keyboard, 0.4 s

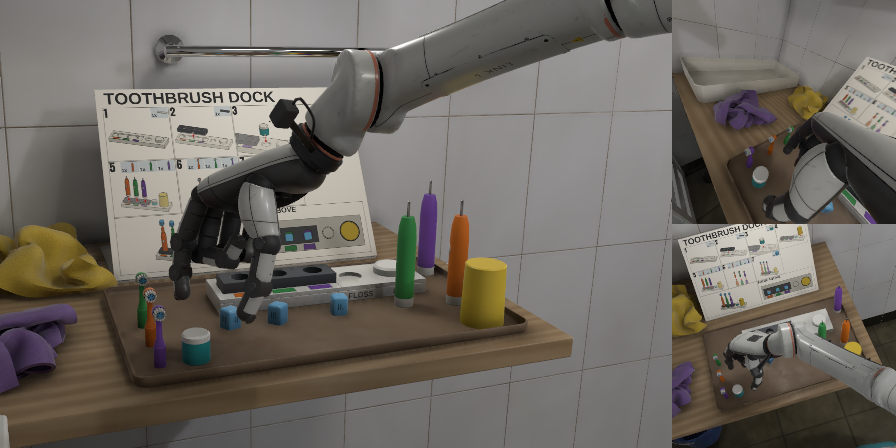R -132 318 865, -20 94 -26, -80 0 60, 54, tips 21 15 177, 21 118 178, 9 62 105, -14 57 94, -30 55 84. Camera 1190, 1 26 97, 100 -3 0

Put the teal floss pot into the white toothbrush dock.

> a7 f2 s21 k1 e4
